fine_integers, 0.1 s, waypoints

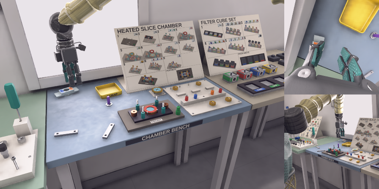R 958 -268 78, -1 0 -100, -89 46 1, 52. Base. Camera 298 285 440, 44 -76 -48, -87 -49 -2
95840,-26808,7795,16308,-26758,-149,5240,0,0,0

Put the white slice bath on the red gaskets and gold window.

98586,-26673,7275,16559,-26730,-26,5239,-6,3,-3
